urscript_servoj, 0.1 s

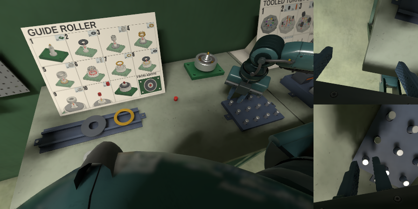R joints 112 86 -125 122 -104 78 -93, 358 -405 56, 10 -11 -99, -75 -66 0, 24. L joints 104 91 -97 133 -85 96 -138, 299 353 146, 0 0 -100, 0 -100 0, 110. Torso joints 395. Base. Head -17 52. Camera 101 -22 466, 59 -18 -78, -29 -96 0
servoj([1.9631, 1.5091, -2.1810, 2.1320, -1.8237, 1.3607, -1.6315]) # right
rq_move(199) # right
servoj([1.8203, 1.5841, -1.6849, 2.3189, -1.4791, 1.6718, -2.4011]) # left
rq_move(0) # left
set_torso([0.395])
set_base([0.000, 0.000, 0.0000])
set_head([-0.2986, 0.9007])

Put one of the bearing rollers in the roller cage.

servoj([1.9547, 1.5040, -2.1852, 2.1273, -1.8269, 1.3509, -1.6263]) # right
set_base([0.000, 0.000, 0.0001])
